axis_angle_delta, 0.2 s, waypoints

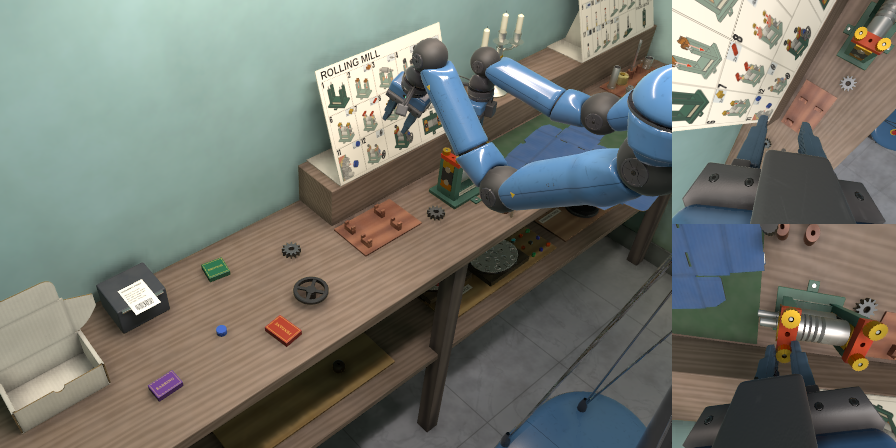R 688 -117 152, 0 0 -100, -33 94 0, 21. L 697 176 316, 38 -2 -92, -88 -30 -36, 44. Base. Camera -272 1177 1224, 57 -48 -67, -64 -77 1

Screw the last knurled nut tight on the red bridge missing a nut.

right position: -0.1 0.1 0.4; rotation: -0.22 -0.26 0.94 0.1; gripper: 3.6
left position: -0.1 0.0 0.1; rotation: -0.44 -0.90 0.00 0.1
base: 0.0 0.0 0.0
